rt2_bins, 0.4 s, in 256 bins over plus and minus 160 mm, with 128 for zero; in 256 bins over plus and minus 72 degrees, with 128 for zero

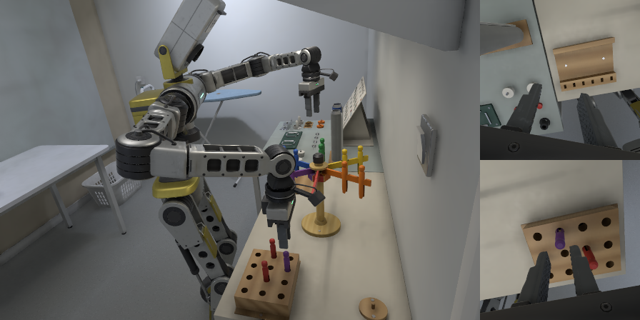R 332 -473 141, -1 0 -100, -29 -96 1, 25. L 517 98 282, 1 0 -100, -66 -75 0, 45. Base. Camera 301 -1077 628, -7 91 -40, 99 2 -13

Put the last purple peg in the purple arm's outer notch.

0 128 127 117 128 128 128 197 128 128 128 128 128 128 152 128 128 128
